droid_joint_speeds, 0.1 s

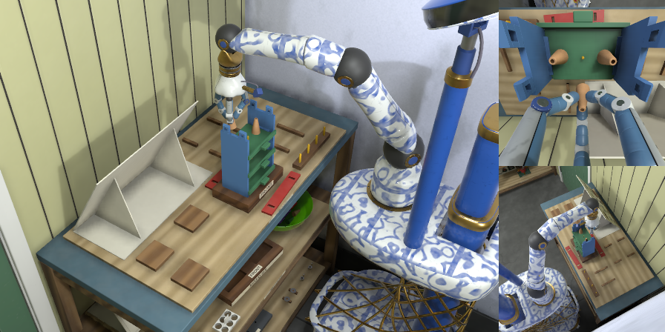R joints -51 28 -45 74 20 85 -53, 518 181 258, 1 0 -100, 50 87 0, 12, tips 0 -13 146, 13 8 147, -11 7 146. Torso joints 500. Base. Camera -275 1302 1290, 41 -63 -67, -84 -55 0

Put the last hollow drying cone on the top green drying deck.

[-0.41, -0.45, -0.02, 0.61, -0.28, -0.20, 0.26, 1.00, 0.000, 0.000, 0.000, 0.000, 0.000, 0.000, 0.000, 0.000, 0.000, 0.000, 0.000, 0.000, 0.00]
